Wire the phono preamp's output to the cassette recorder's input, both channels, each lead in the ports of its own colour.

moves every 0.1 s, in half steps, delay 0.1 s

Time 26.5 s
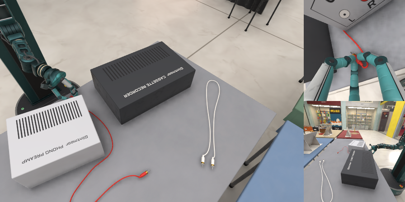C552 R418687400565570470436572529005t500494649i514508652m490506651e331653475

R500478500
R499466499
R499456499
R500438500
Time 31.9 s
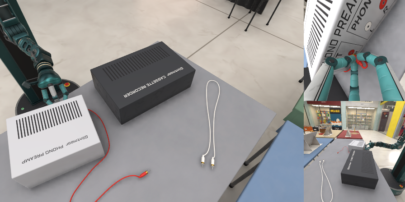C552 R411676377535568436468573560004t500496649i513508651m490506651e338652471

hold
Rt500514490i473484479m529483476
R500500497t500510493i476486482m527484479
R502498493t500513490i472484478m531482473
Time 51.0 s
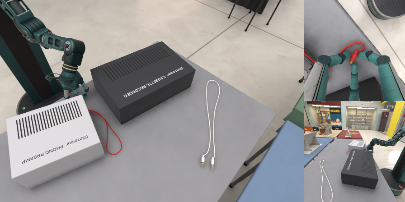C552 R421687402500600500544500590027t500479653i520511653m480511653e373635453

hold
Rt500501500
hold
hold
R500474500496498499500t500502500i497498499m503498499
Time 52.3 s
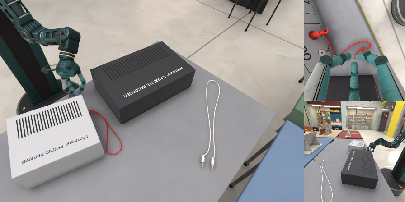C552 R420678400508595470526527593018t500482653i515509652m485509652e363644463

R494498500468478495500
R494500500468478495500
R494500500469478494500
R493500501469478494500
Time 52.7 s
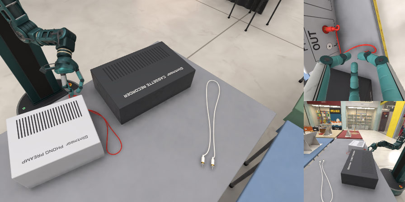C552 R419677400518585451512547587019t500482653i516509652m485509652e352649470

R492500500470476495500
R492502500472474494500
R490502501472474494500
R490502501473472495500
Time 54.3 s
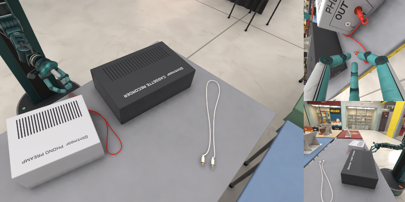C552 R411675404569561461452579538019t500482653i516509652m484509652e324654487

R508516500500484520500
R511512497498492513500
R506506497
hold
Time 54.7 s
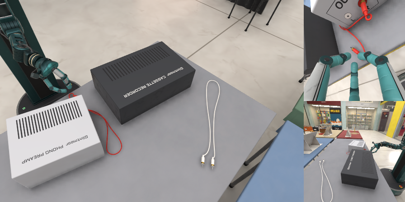C552 R411678405564570468437572531019t500482653i516509652m484509652e326654484

hold
hold
hold
R517510495500492500500
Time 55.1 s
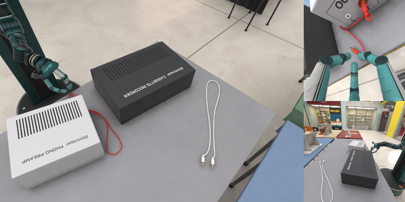C552 R411678405564570468437572531019t500482653i516509652m484509652e326654484

R534520486501484499500
R540526481501482499500
R536526482500482500500
R521524490
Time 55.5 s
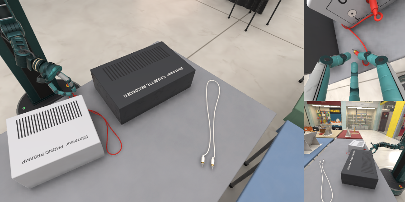C552 R417681403567569474435572525019t500482653i516509652m484509652e330654477

R509520497
R501516501
R499512501
R500508500
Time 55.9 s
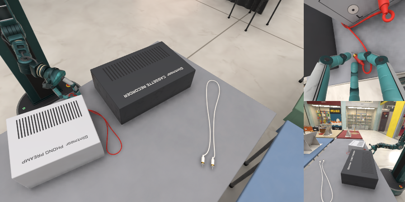C552 R420686402568569477434572522019t500482653i516509652m484509652e333653474

Rt500503500i498499500m502499500
R500502500t500506500i496498500m504498500
Ri496498500m504497500
R500502500t500505500i496497500m505497500
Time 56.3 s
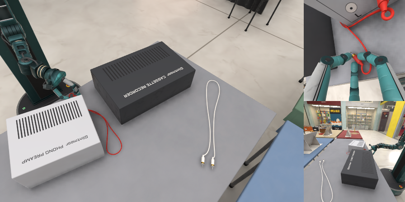C552 R420687402568570477434572522015t500485653i514508653m486508653e333653474

R500504500t500502499i497498499m503498499
Rt500505497i493496496m507496496
Rt500508496i489493494m511493494
R500502500
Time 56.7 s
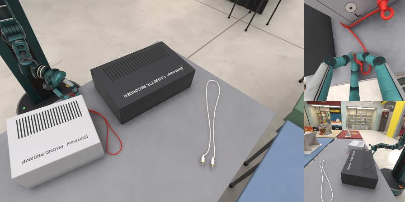C552 R419687402568569477434572522008t500490652i512507653m488507653e333653474

hold
R500498500
R500492500
R500486500
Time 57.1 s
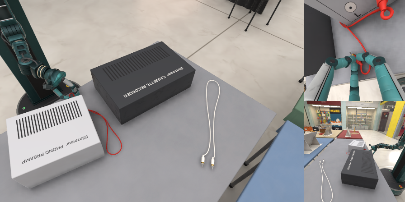C552 R419687402568570477434572522004t500496649i512507652m489506653e333653474

R500478500
R500468500
R500456500
R500438500
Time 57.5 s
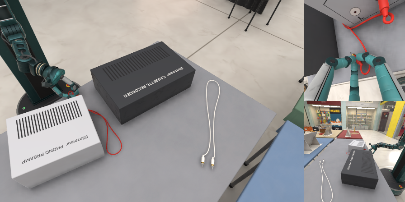C552 R419682402568570477434572522004t500496649i512507652m489506653e333653474

R500430500
R500452500
hold
hold
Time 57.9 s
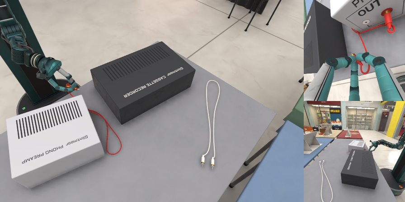C552 R419670402568570477434572522004t500496649i512507652m489506653e333653474

hold
R490504544506492497500
R481510586511484494500
R485512607514480492500
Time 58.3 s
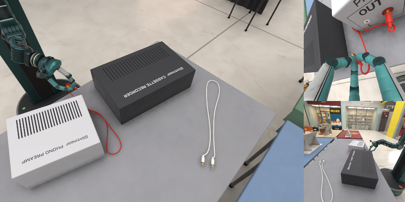C552 R418671408570569482434572522004t500496649i512507653m489506653e330654479

R502512608513480490500
R527512602513480490500
R548510593511482489500
R565508584507490487500
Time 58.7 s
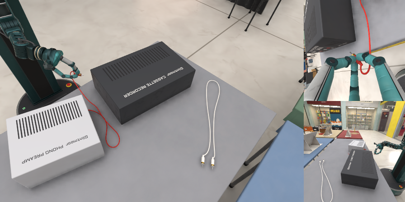C552 R419673428575566496436574519004t500496649i512507653m489506653e325654486

R575506577503500486500
R578502572500516486500
R576502566497528489500
R564500557493534493500
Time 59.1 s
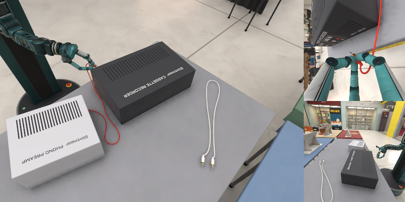C552 R435674445581559498443579522004t500496649i512507653m489506653e322654485

R557498547490536496500
R550496540492536500500
R546498536496538504500
R541498530499538507500
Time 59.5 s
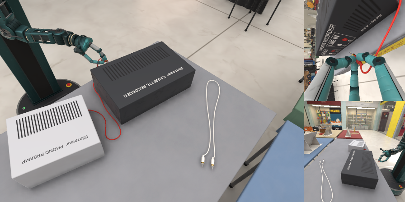C552 R447674455579555474452582531004t500496649i512507653m489506653e327654481

R538496527501536510500
R535496522504534513500
R531496517505534517500
R527496510505534520500
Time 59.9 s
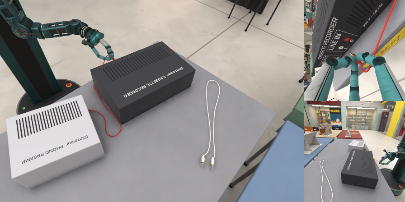C552 R455674460566560455457579543004t500496649i512507653m489506653e344652484

R525498506505532520500
R526510495505526517500
R523518486506518511500
R514514486504510507500
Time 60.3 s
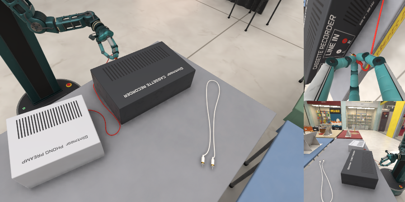C552 R460674461546570445458572555004t500496649i512507653m489506653e362646489

hold
hold
hold
hold
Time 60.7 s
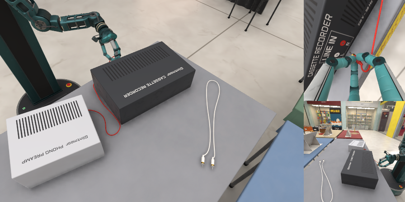C552 R462676459541572444458569559004t500496649i512507653m489506653e366644489

hold
hold
hold
hold
hold
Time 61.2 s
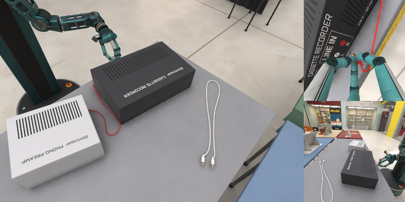C552 R462676459541572444458569559004t500496649i512507653m489506653e366644489

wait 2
Ri489494494
hold
R500500497
R509500486499502499500
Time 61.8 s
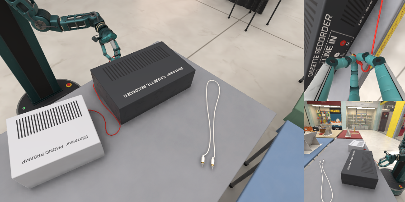C552 R462676459541572444458569559003t500496649i512507653m489506653e366644489

R517500472496504499500
R522500465496504499500
R520500466
R513500479499502499500
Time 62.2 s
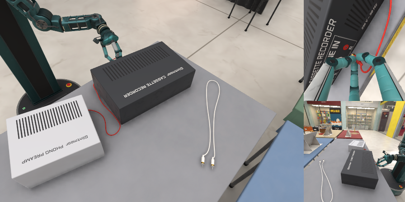C552 R465676454540571442460571558003t500496649i512507653m489506653e369643488

hold
hold
hold
R501500499
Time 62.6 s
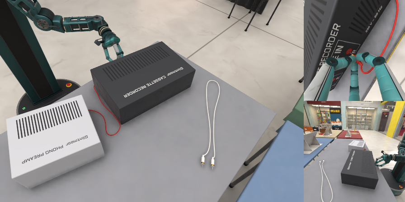C552 R466676451540570441461571558003t500496649i512507653m489506653e371642487

R503500497
R504500496
R504500496
R504500493
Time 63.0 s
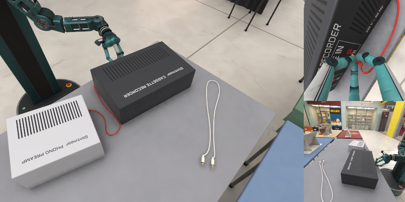C552 R467676451540570441461571558003t500496649i512507653m489506653e372642487

R504500493
hold
hold
hold
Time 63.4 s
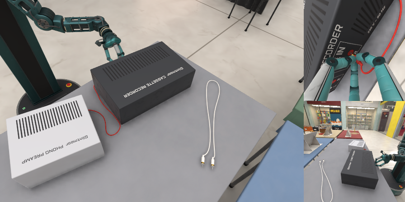C552 R468676450540570441461571558003t500496649i512507653m489506653e372641487

Rt500503499i485492492m514492492
Rt500504498i484491491m515492491
R500500497m515492491
Rt500502499i485492492m514493492
R501500496t500501499i486492492m513493492
R504500493t500504498i482490489m517491490
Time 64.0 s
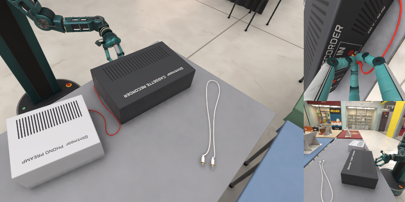C552 R468676450540570441461571558002t500497649i511507652m489506652e372641487

R506500489t500514491i471483477m529484478
R507500487t500522483i461478463m538479464
R507500487i461478462m538479463
R509500486i463479464
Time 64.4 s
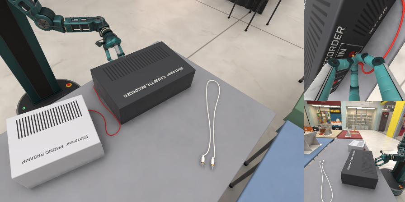C552 R468676449540570441460571558000t500502646i510506652m490506652e373641486

R510500485
R512500483
R510500485
hold
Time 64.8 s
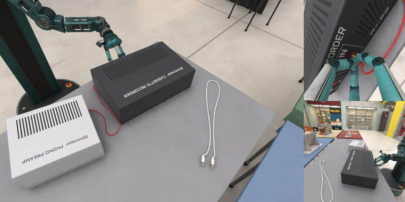C552 R469676448540570441460571558000t500503645i510506651m490505652e374640486

hold
R503500494t500515488i465480468m535480467
R499502499t500510493i471483476m530483476
R497502500t500505497i477487483m523487483
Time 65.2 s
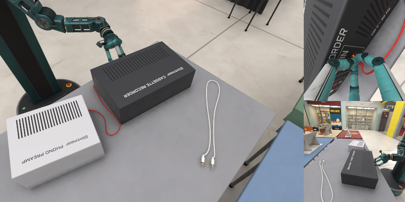C552 R469676448540570441460571558000t500503645i510506652m490506652e374640486

R497502503t500502499i481489487m519489487
R497502503t500500499i484491490m517490490
R497502503t500498501i486492492m514492492
Rt500497502i488493493m512493493
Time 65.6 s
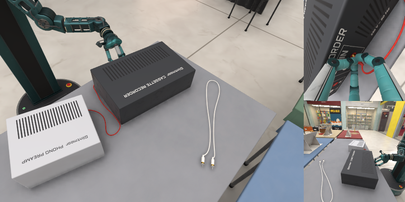C552 R469676448540570441461572558000t500501646i510506652m490506652e374640486

Rt500489506i499499501m501499500
Rt500486506i502501501m498501500
Rt500485505i504502500m496502500
Rm496502500
Ri504502500m496502500
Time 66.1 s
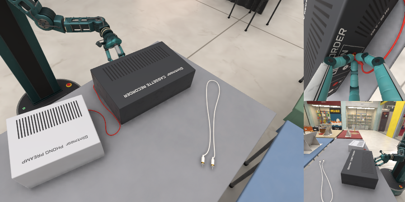C552 R469676448540570441461572558009t500488652i511506653m488507652e374640486

R500500500t500496501i504502500m496502500
R497492503t500495501i502501500m498501500
R494484508t500494501
R488468517
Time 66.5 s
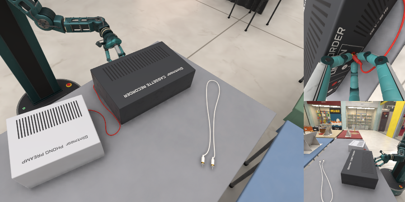C552 R468676449540570441461571558018t500484652i516509652m484509652e373641486

R484460521t500499500
R487472515t500501500
Rt500502500
R500498500
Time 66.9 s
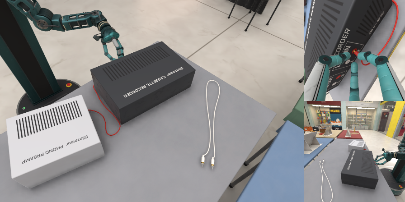C552 R466669452540570441461571558021t500480653i516509652m484509652e370642487

hold
R500498500501502499500t500498500i502501500m498501500
R494496500507506487500
R490490501513512476500
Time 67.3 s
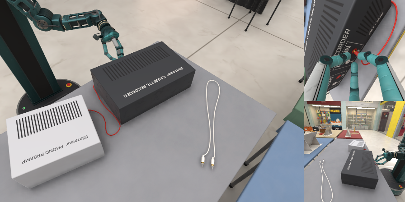C552 R466669452540570441461571558020t500481653i516509652m484509652e370642487

R487488501516516470500
R489488500516516468500
R489488497516516468500
R489486497515516469500
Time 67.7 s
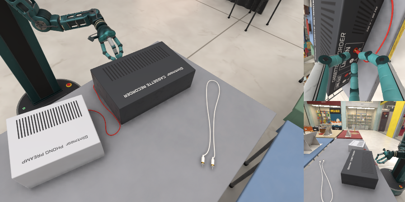C552 R464667452548567444482570569024t500480653i517510653m482510652e367644487

R489486497515514469500
R489488497515514469500
R490486496516516468500
R492486494516516468500
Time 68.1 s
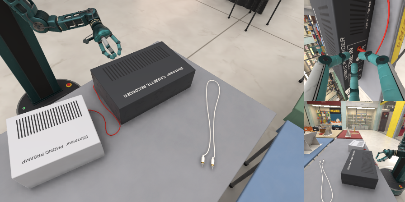C552 R462664452558561446505564577024t500480653i517510653m482510653e364645487

R492488494515514469500
R492488494515514469500
R492486494516516468500
R493486493516516468500
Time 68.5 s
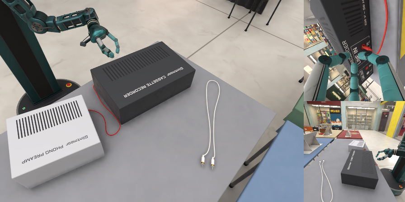C552 R460661451565553445528550582024t500480653i517510653m482510653e362646487

R493488493516516470500
R492488491516516470500
R492486491515514469500
R493488490515514469500
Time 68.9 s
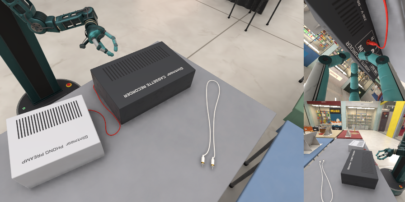C552 R459658449570544443547532582024t500480653i517510653m482510653e362647486

R493488490515516469500
R493486490516518468500
R494486491516516468500
R496488490515516469500
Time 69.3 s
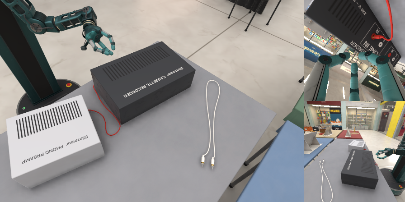C552 R457655447572533439561510578024t500480653i517510653m482510653e362647486

R494488489516516470500
R494488489516518470500
R496488487515518469500
R496490487515518469500
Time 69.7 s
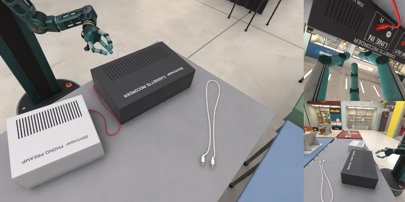C552 R456652444571524434570486570024t500480653i517510653m482510653e363646486

R496490487516518470500
R497490489516518470500
R497490489516518470500
R496490487516518470500
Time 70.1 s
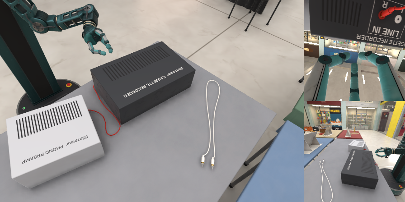C552 R455649442566516427573462558024t500480653i517510653m482510653e365645486

R499490487514518472500
R499490487514518472500
R497490486517520472500
R497490486517520472500
